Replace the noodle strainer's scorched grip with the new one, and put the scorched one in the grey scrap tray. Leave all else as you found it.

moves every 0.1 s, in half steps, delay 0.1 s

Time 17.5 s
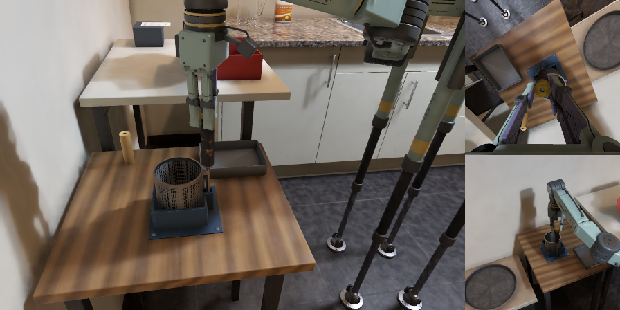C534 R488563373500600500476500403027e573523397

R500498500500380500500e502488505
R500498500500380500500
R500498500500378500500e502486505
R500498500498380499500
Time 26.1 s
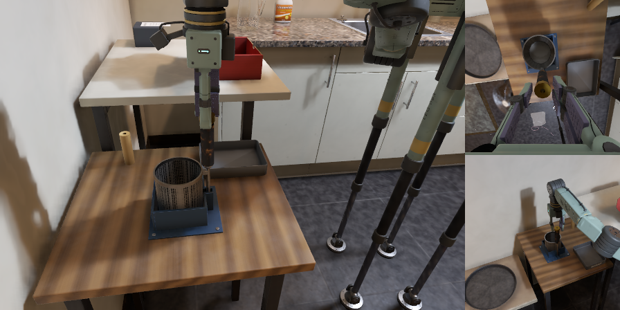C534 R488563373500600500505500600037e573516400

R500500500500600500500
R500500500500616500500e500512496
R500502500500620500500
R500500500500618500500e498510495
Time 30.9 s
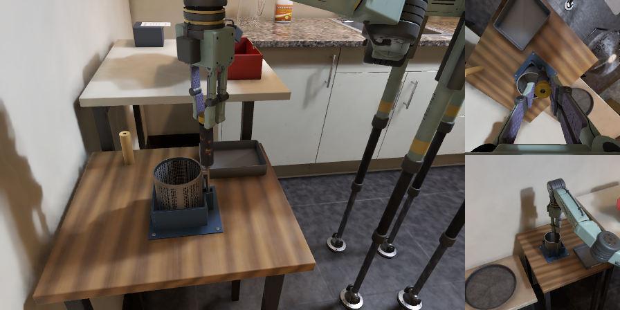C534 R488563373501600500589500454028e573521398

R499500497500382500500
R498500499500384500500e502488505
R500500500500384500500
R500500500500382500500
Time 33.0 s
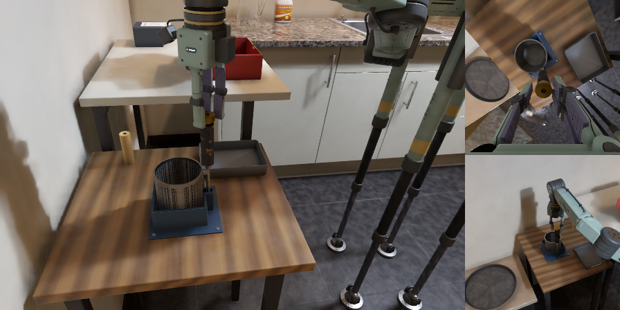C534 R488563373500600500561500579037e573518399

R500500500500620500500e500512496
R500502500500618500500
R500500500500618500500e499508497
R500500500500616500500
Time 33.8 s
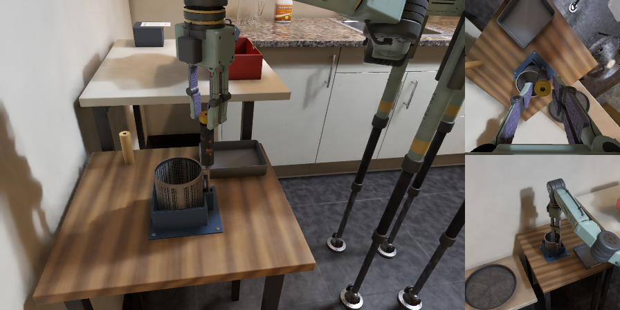C534 R488562373500600500568500426037e572522397

R500502500500618500500
R499500502500618500500e499506497
R500500500500616500500
R500500500500616500500e503506499
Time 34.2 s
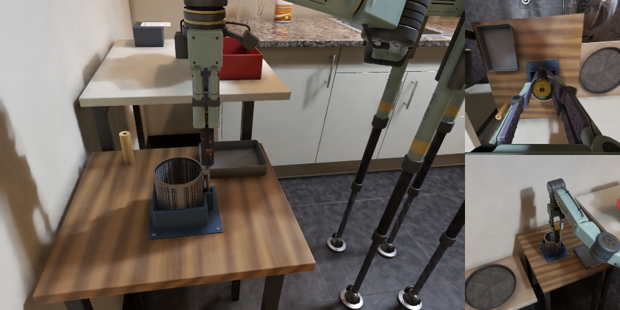C534 R488562373500600500488500401037e572524397

R500500500500618500500
R501500498498618499500
R500500500500618500500e498504499
R500500500500620500500
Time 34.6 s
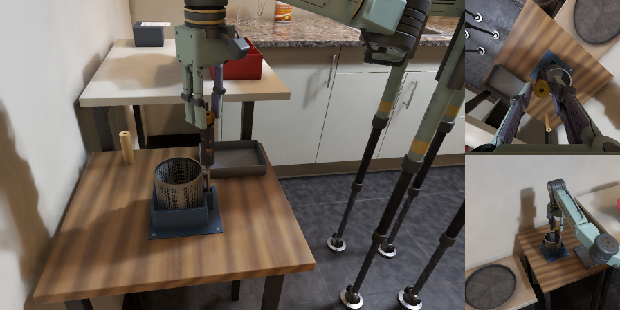C534 R488563373500600500417500445037e572526396

R500500500500618500500
R500500500500616500500e496504499
R500500500500616500500
R500500500500618500500e500502500
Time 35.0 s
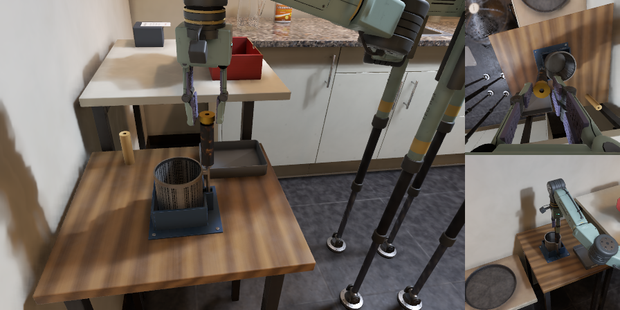C534 R488562373500600500404500528037e572527396

R500502500500618500500
R500500500500614500486
R500500500500584500500e500502500
R500500500500552500500
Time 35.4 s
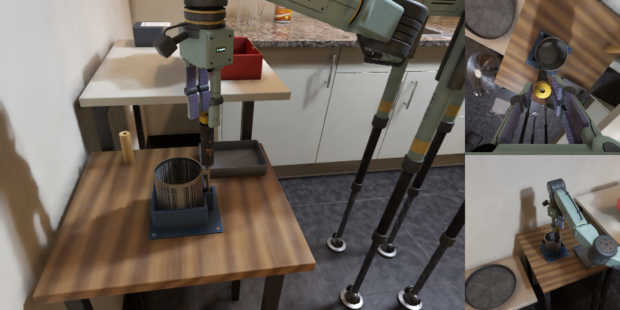C534 R488563373500600500450500587031e571528396

R500500500500510500500
R500500500500474500500
R500498500500432500500
R500498500500400500494e504492501
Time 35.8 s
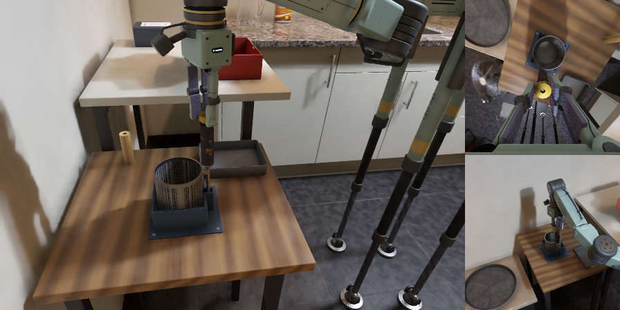C534 R488563373500600500437500578027e571528396

R500498500500384500500
R500500500500382500500
R500500500500382500500e504492501
R498500499500380500500
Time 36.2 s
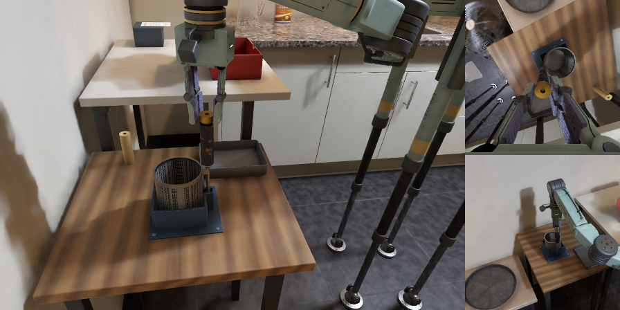C534 R488563373500600500400500504027e572527396

R498500499500382500500
R498500499498382499500e505492504
R498500499497382501500
R498500499499380502500e504490501
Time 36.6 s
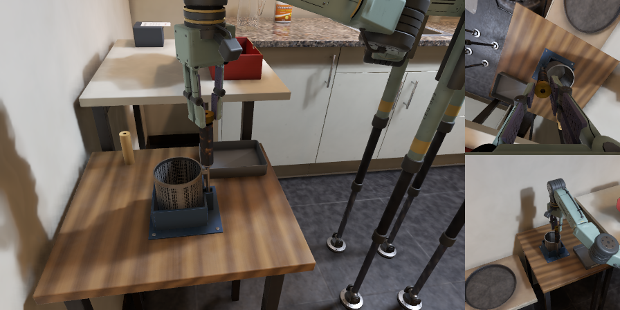C534 R488562373501600500432500426027e572525397

R498500499499382502500
R499500497500382500500e503492503
R501500498500384500500
R501500498500382500500e503488503
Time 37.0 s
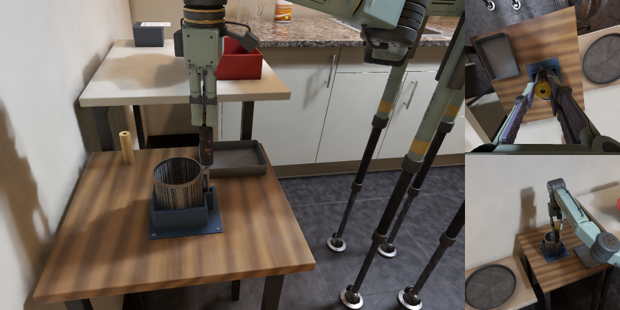C534 R488562373500600500513500401027e572524397

R500500500498384499500
R498500499498382499500
R498500499500384500500e505492504
R501500498499382502500
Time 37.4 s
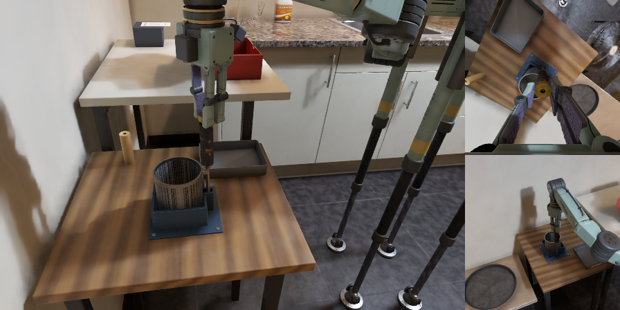C534 R488562373501600500583500445027e572522398

R501500498500384500500
R500500500500382500500e505488504
R500500500498380499500
R501500498498382499500e502486505
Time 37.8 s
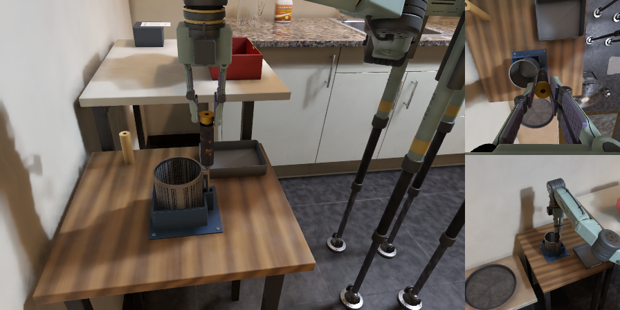C534 R488562373500600500596500527027e573520399

R500498500500382500500
R500498500500382500500e500486506
R500498500500384500500
R500498500500388500510e502486507
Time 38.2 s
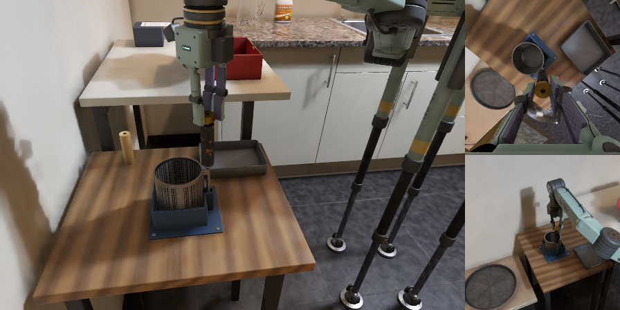C534 R488562373500600500541499591027e573517400

R500498500500416500509
R500498500500448500500
R500500500499474502500
hold
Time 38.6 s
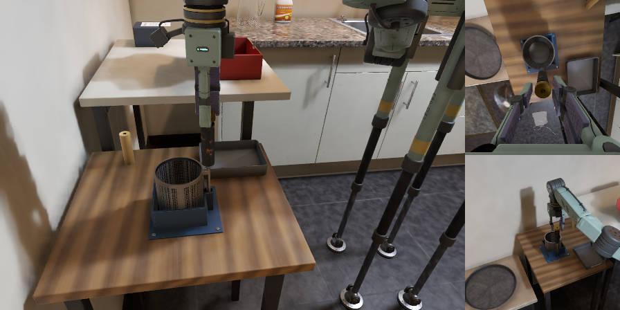C534 R488562373500600500498500600036e573516400

hold
hold
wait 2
R500500500500516500500
R500500500500536500500
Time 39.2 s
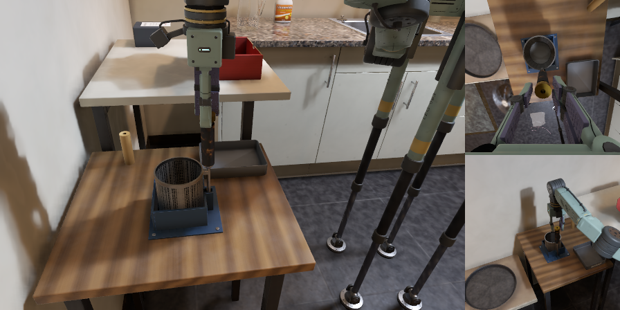C534 R488562373499600500499500600036e573516400

R500500500500566500500e496504499
R500500500500594500500
R500500500500608500500
R500500500500610500500e495508496
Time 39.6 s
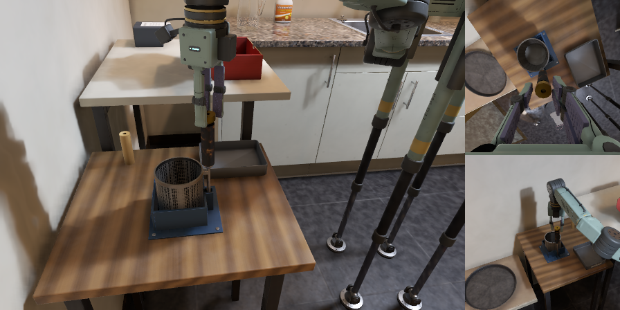C534 R488562373500600500551500586036e573518399

R500500500498608499500
R499500502498610499500
R500502500500608500500e498512495
R500500500500608500500
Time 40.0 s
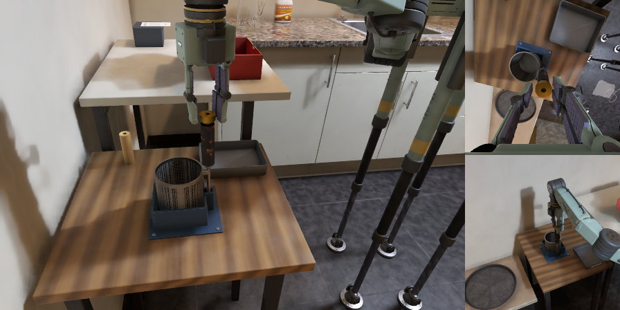C534 R488562373500600500597500523036e573520398

R500500500500610500500e499508497
R500500500500608500500
R500500500500610500500
R500500500500608500500e494504498
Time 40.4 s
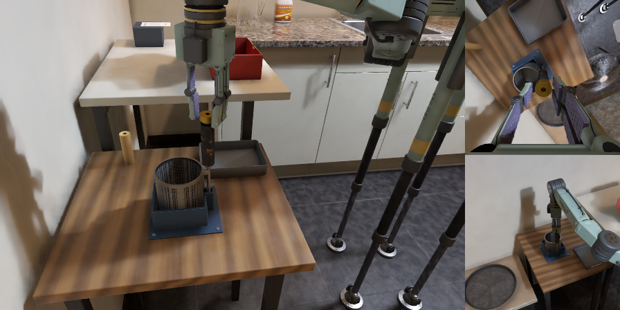C534 R488562373500600500584500446036e573523397

R500500500500608500500
R500500500500608500500
R500502500498608499500e499506497
R500500500498604499486
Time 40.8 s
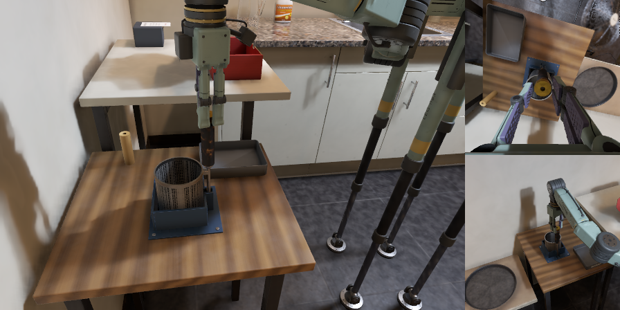C534 R488562373500600500520500402036e572524397

R500498500500580500500
R500500500500550500500
R500502500500508500500
R500502500500472500500e499494502
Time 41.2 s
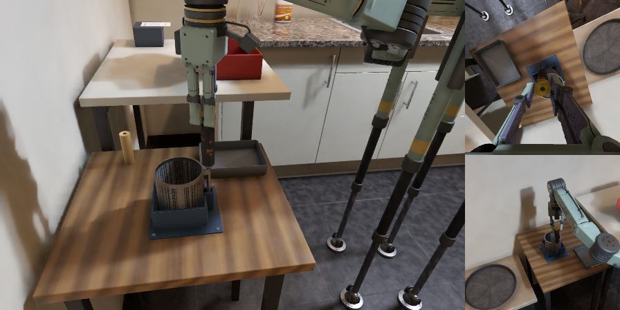C534 R488562373500600500470500404029e572525397

R498500499500434500493
R498500499500408500500e499490504
R500500500500394500500
R501500498500392500500
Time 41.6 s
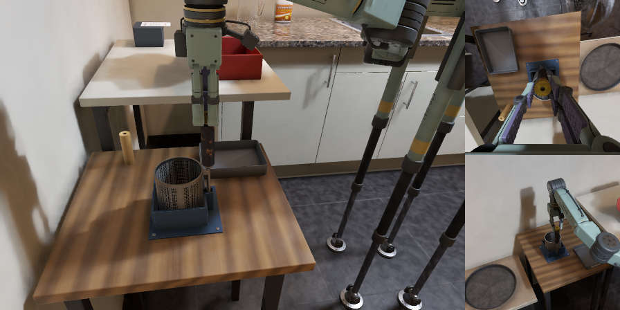C534 R488562373500600500522500403029e572523397

R500500500500390500500e500490504
R500500500500392500500
R500500500500390500500
R500500500500390500500e499486504
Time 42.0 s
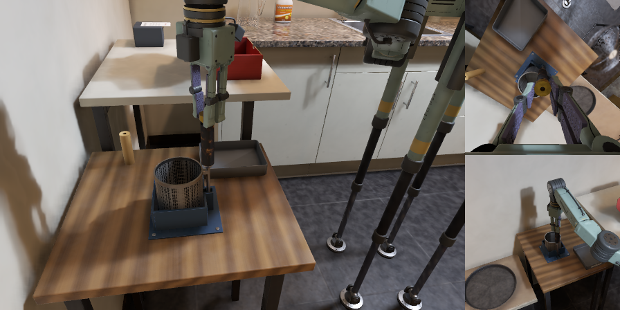C534 R488562373500600500585500448028e572522398

R500500500500390500500
R500500500500394500500
R500500500500390500500e500490504
R498500499500392500500
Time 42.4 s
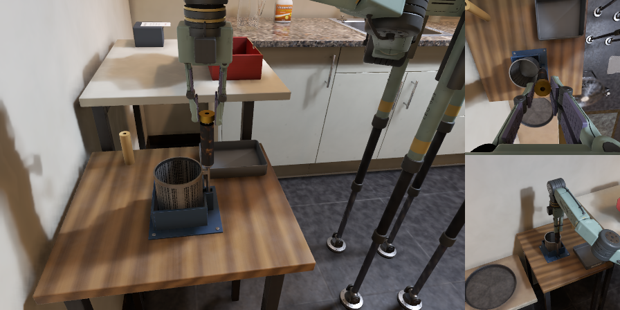C534 R488562373500600500597500525028e573519399

R498500499500388500500
R500500500500392500500e502486505
R500500500499390502500
R500500500499396502500
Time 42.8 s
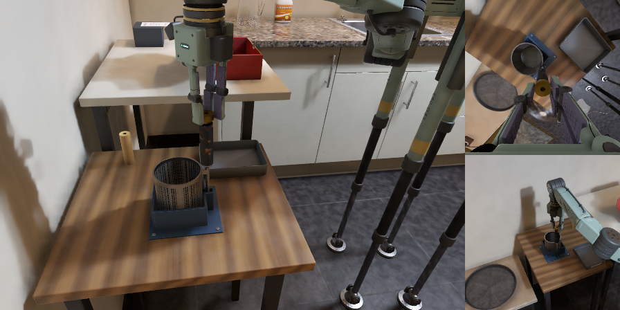C534 R488562373500600500549500587028e573517400

R500500500500420500500
R498498499500450500500e495490507
R498498499500474500500
R500496500
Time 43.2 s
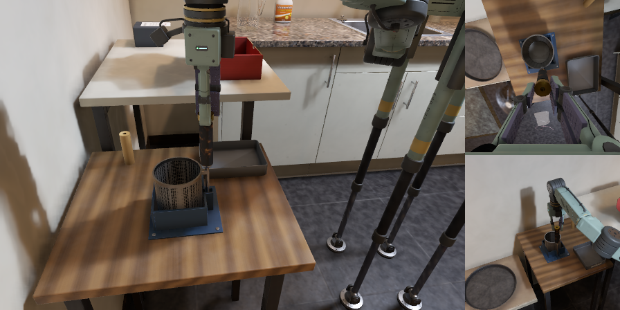C534 R488562373500600500499500600028e573515401

hold
hold
hold
R500492500
